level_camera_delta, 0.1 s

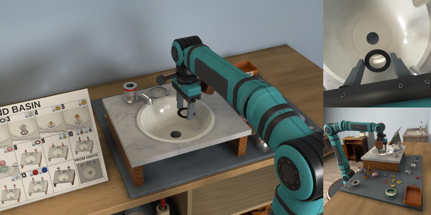R 55 782 1076, -3 100 0, -44 -2 90, 60. Camera 924, -2 58 81, 100 3 0

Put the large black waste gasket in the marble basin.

R466541480499509497498
